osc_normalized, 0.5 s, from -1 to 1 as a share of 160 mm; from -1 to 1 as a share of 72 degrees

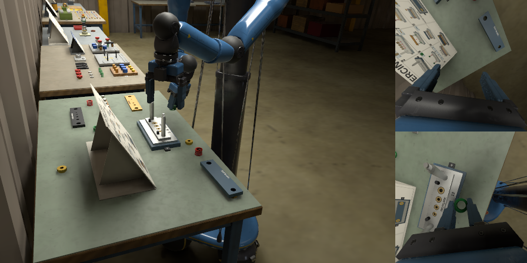R 210 -182 128, -8 -33 -94, -95 30 -3, 29. L 639 -3 326, 0 0 -100, 0 100 0, 94. Base. Camera 1475 422 691, -84 -32 -44, -38 93 5

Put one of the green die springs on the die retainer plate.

[0.497, 0.107, 0.251, -0.009, -0.058, 0.264, 1.00, 0.000, 0.000, 0.000, 0.000, 0.000, 0.000, -1.00, 0.000, 0.000, 0.000]
